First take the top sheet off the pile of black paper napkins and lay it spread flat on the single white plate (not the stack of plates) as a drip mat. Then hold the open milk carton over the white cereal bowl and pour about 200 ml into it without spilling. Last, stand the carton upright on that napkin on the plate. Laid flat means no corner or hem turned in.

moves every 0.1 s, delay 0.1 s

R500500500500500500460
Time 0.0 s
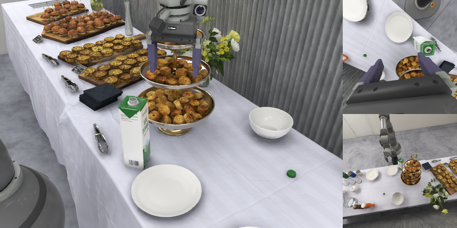C534 R503589427500600500403500524094e432501390

R497500502500500500460
R492501507500501500460
R482501515500503500500
R470502525500504500460
R459503535500506500466
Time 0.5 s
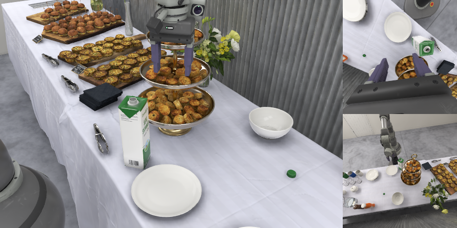C534 R500589429500600500403500525054e430501391

R451504541500507500500
R447505545500507500500
R445505546500507500500
R444505547500507500500
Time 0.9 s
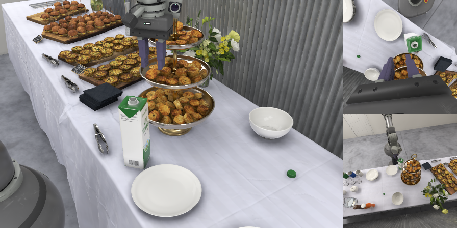C534 R485590442500600500405500532022e424499393

R445505548500508500500
R447506550500508501500
R449506552501508501500
R451507554501508501500
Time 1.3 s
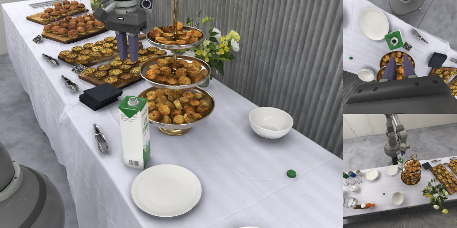C534 R468592457500600499408501540022e420499398

R453508556501508500500
R456509558500508500500
R460510560500508500500
R463510562500508500500
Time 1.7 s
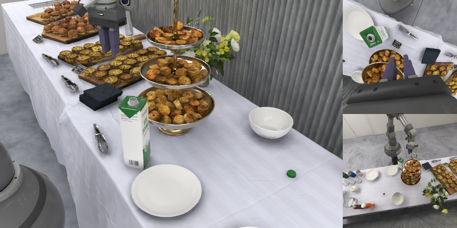C534 R454595475500600500412500548022e419502408

R466511564501508500500
R469511565501507500500
R472512567501507500500
R475513568501507500500
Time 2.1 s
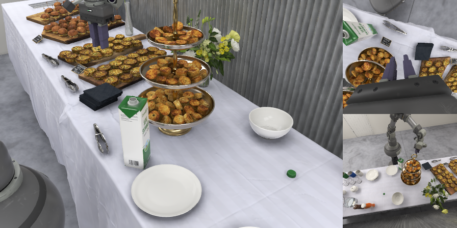C534 R443598495500600499417501555022e420510422

R477513568501508500500
R479513568501508500500
R480513569501508500500
R480513567501507500500
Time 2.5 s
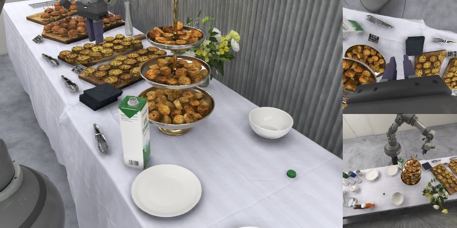C534 R436602516500600499422500562022e418524439

R481513564501507500500
R484511553501506500500
R489509540
R494505525501503500500
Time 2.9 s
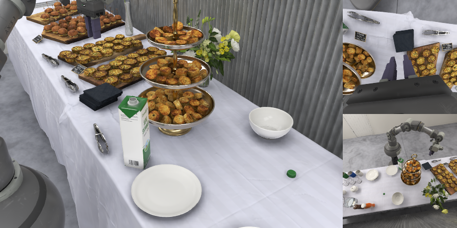C534 R430606536500600499426500568022e415544454

hold
hold
hold
R500500500
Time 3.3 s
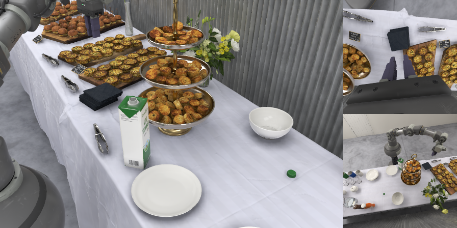C534 R429607540500600500428500569022e415550457

hold
R500500500
R500502500
R500507500e501510501
R500515500e501518501
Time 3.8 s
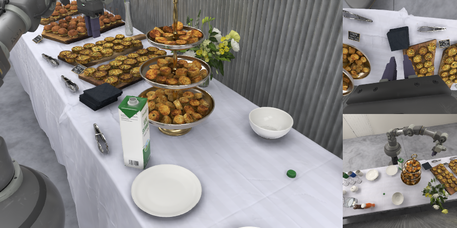C534 R429607540500600500428500569022e415551457

R500524499e501526500
R500532500e501529500
R500535499e501530500
R500535500e501531500
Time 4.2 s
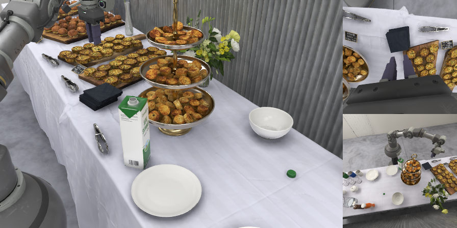C534 R429616540500600500428500569022e415559457

R500533499e500531500
R500531499e500531500
R500531499e500532500
R500530500e500532501
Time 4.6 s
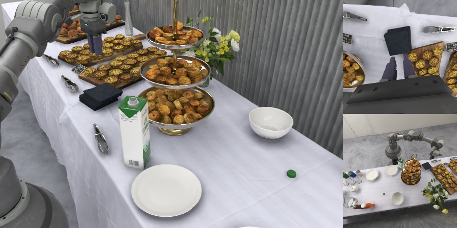C534 R429627540500600500428500569022e415569457

R500530500e500532501
R500526500e500532501
R500520500e500528501
hold
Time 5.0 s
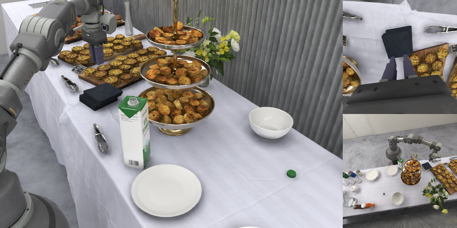C534 R429635540500600500428500569022e415579457

hold
hold
hold
R500501499
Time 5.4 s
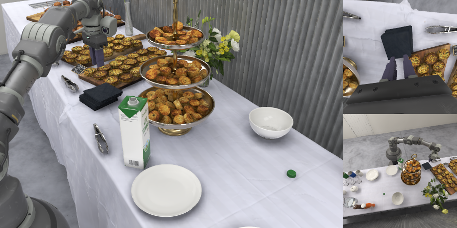C534 R429637541500600500428500569022e415581457

R499505499
R499510499
R499522500
R498534500
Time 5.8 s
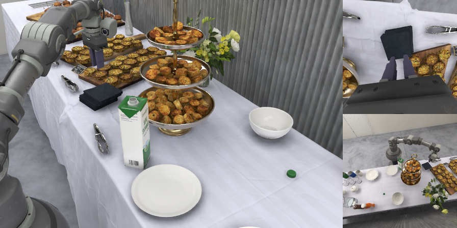C534 R429639540500600500428500569022e415580457

R498545500
R497551500
R497549500500500500500
R498543500
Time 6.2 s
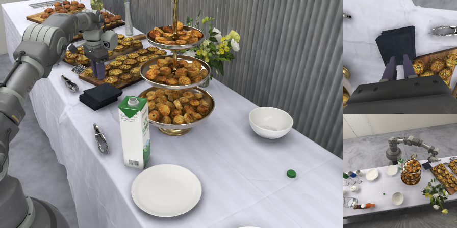C534 R428654540500600500428500569022e416583458

R499534499
R500524499
R500514500
R500507500
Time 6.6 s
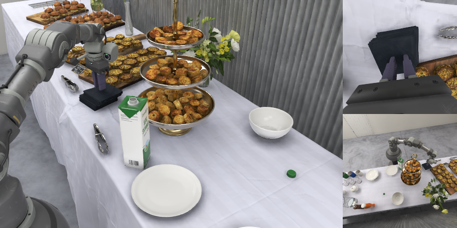C534 R428663540500600500428500569022e416586459

hold
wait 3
R500500500
R500502500
R500503500
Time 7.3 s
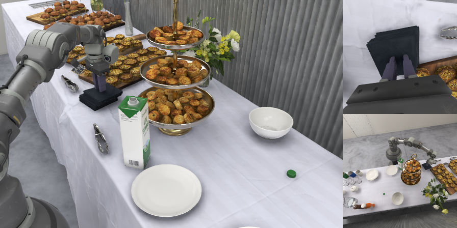C534 R428664540500600500428500569022e416587459

R500504500
R500504499
R500504499
R500500500
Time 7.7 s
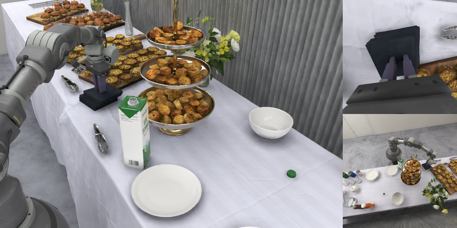C534 R428665541500600500428500569022e416587459

hold
hold
hold
hold
hold
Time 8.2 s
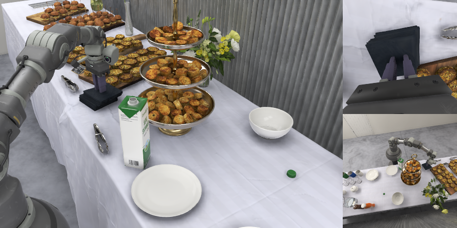C534 R428665541500600500428500569022e416587459

hold
R500500499
R500501499
R500502499
R500502500500500500496
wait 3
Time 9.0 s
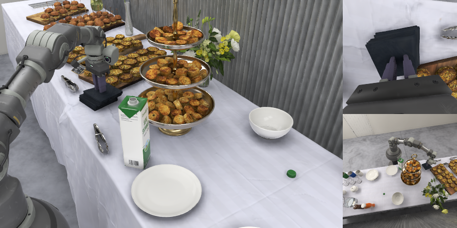C534 R428665541500600500428500569022e416587459

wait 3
R500503499
hold
R500502499
hold
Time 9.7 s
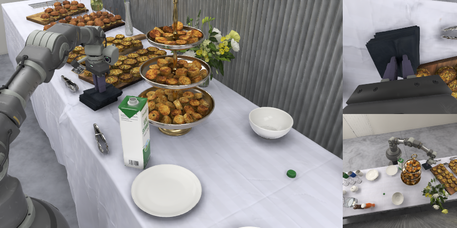C534 R428665540500600500428500569018e416587459

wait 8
R500503500
hold
hold
R500502499
hold
hold
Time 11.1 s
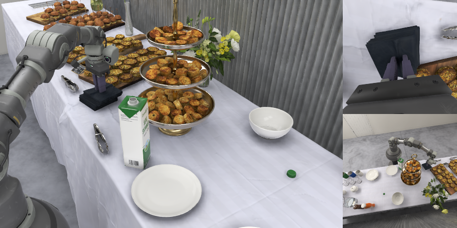C534 R428665540500600500428500569018e416587459

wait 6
R500503500
hold
R500502500
hold
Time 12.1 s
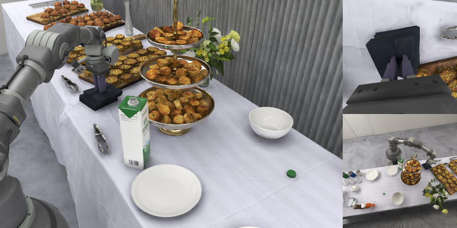C534 R428665540500600500428500569018e416587459

hold
hold
hold
R500503499
hold
R500502499
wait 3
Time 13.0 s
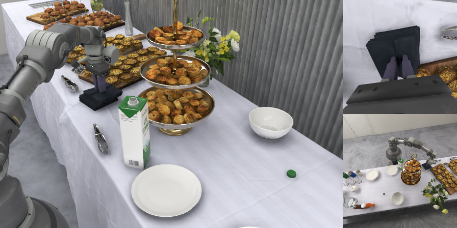C534 R428665540500600500428500569018e416587459

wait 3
R500503500
hold
R500502500
R500502500499500500495
hold
hold
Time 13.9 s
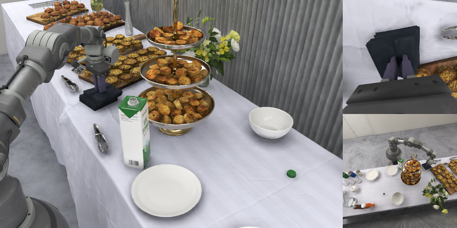C534 R428665540500600500428500569018e416587459

hold
hold
R500503499
R500503499500500500496
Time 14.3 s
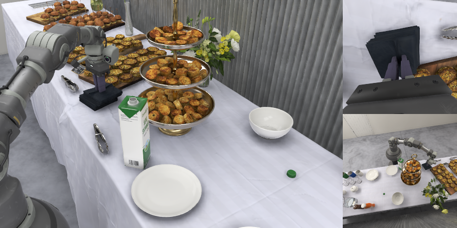C534 R428665541500600500428500569013e416587459

R500502499
hold
R500502500500500500497
hold
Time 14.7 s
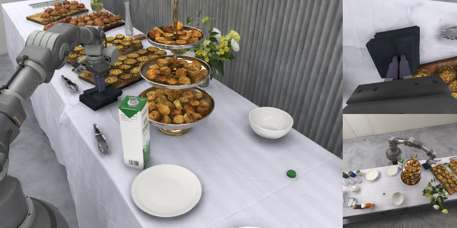C534 R428665540500600500428500569002e416587459

R500502500500500500505
R500503500500500500495
hold
R500502500
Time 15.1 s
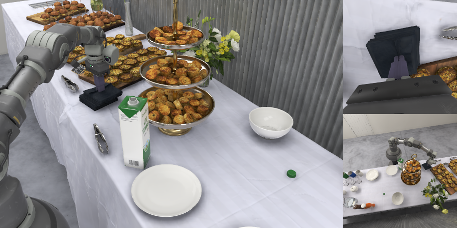C534 R428665540500600500428500569003e416587459

hold
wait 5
R500503499
hold
hold
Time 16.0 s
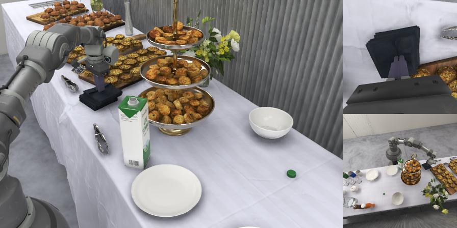C534 R428665540500600500428500569002e416587459

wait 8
R500495499
R501488498
R503473497
R505459495
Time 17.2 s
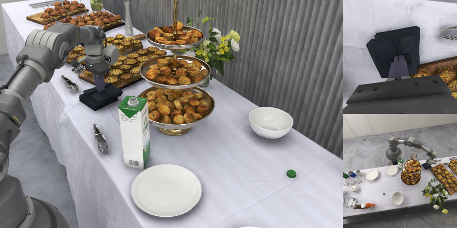C534 R428663540500600500428500569002e416585458

R508447489
R510439482499501500500
R510437473
R508438465499502500500
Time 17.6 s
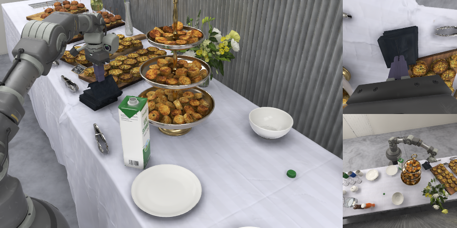C534 R431647537500600500428500569002e417573453

R506440458499503500500
R505441454500503500500
R504443452499503500500
R503444451499503500500
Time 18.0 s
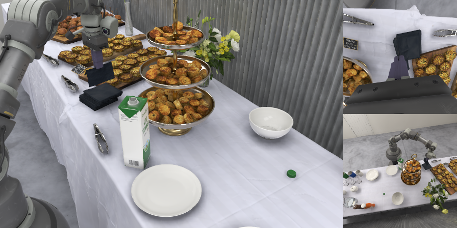C534 R433626523500600500430500572002e416555440

R504445450499503500500
R504445449499503500500
R506447447499504500500
R509451445499504500500
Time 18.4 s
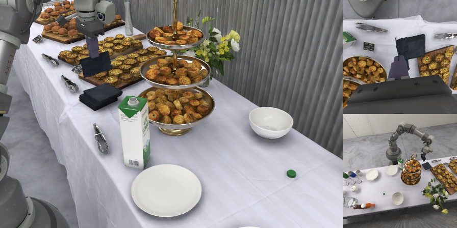C534 R434609507500600500433500574002e414541425

R512456442499504500500
R516462439499504500500
R520469437499505500500
R524475435499505500500
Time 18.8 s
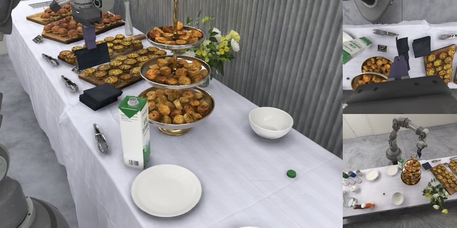C534 R438598491500600500436500576002e412531409

R527483434499505500500
R530489433499505500500
R532494433499505500500
R533497433499506500500
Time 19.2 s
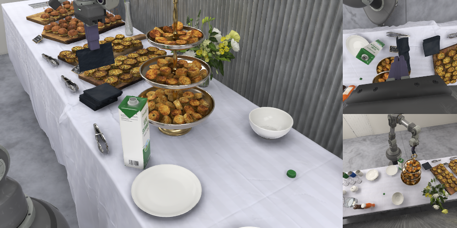C534 R446592471500600500440500580002e408526393

R533499433500506500500
R534499433500506500500
R534500433499505500500
R534500433499505500500
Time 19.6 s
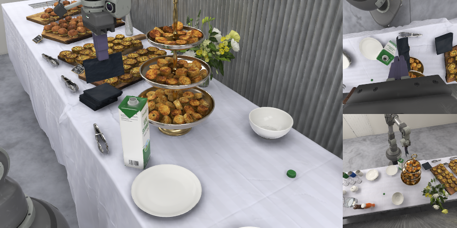C534 R456592450500600500445500583002e404524382

R534500434499505500500
R534501434499505500500
R535505435499505500500
R536510436499505500500
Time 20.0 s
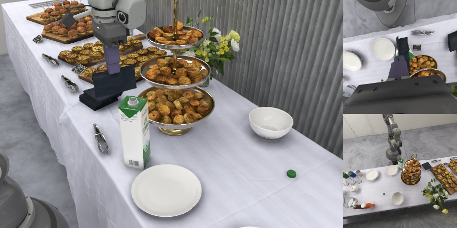C534 R467592429500600500449500586002e402523376

R537517439499505500500
R538525443500505499500
R538535449500505499500
R538544456499504499500
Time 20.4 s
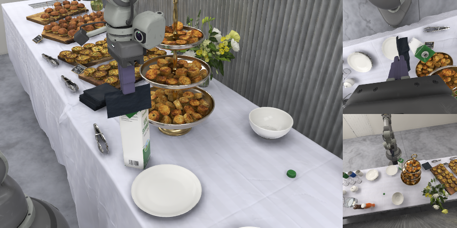C534 R478597411500600500454500589002e404523376

R537552464499504499500
R535558471
R534562476499503499500
R533564480
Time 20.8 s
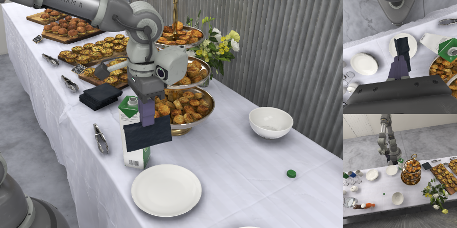C534 R489613400499600500457500590002e415525382

R532565482500502499500
R531565483500502499500
R530563483500502499500e552522515
R528559485500502499500
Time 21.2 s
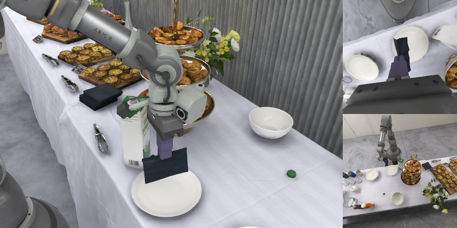C534 R499633394499600500459500591002e430530389

R522547488
R516534492
R509520495500501499500
R505510498
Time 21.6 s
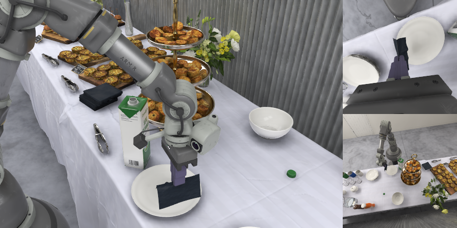C534 R506648390500600500461500592002e441536391

R502504499
hold
hold
hold
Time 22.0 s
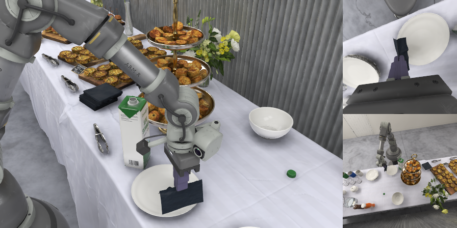C534 R507649390500600500461500592002e442536391

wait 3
R499506502
R498513504
R495521511
R491525517
R488525525
